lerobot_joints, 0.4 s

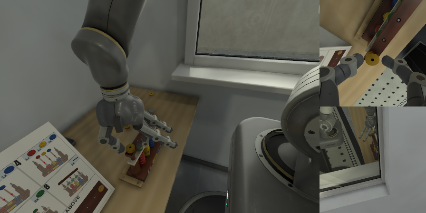R joints 20 13 26 135 -20 39 150, 425 24 173, 0 0 -100, -84 -55 0, 34, tips 0 -29 176, 30 125 157, 0 27 178, -30 125 157. Torso joints 721. Base. Camera 216 230 511, 36 -72 -59, -91 -42 -5
{"j1.pos": 20.3, "j2.pos": 13.0, "j3.pos": 25.6, "j4.pos": 135.0, "j5.pos": -20.2, "j6.pos": 39.0, "j7.pos": 150.0, "grip.pos": 22, "thumb_x.pos": 0.0, "thumb_y.pos": -29.4, "thumb_z.pos": 175.8, "index_x.pos": 30.3, "index_y.pos": 124.6, "index_z.pos": 157.2, "middle_x.pos": 0.0, "middle_y.pos": 27.4, "middle_z.pos": 177.7, "ring_x.pos": -30.3, "ring_y.pos": 124.7, "ring_z.pos": 157.1, "t1.pos": 721.0, "forward.pos": 0.0, "left.pos": 0.0, "turn_left.pos": 0.0}

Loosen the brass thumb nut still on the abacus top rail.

{"j1.pos": 20.3, "j2.pos": 13.0, "j3.pos": 25.6, "j4.pos": 135.0, "j5.pos": -20.2, "j6.pos": 39.1, "j7.pos": 150.0, "grip.pos": 4, "thumb_x.pos": 0.0, "thumb_y.pos": -14.8, "thumb_z.pos": 172.1, "index_x.pos": 30.3, "index_y.pos": 118.5, "index_z.pos": 162.2, "middle_x.pos": 0.0, "middle_y.pos": 7.2, "middle_z.pos": 171.8, "ring_x.pos": -30.3, "ring_y.pos": 118.6, "ring_z.pos": 162.7, "t1.pos": 721.0, "forward.pos": 0.0, "left.pos": 0.0, "turn_left.pos": 0.0}
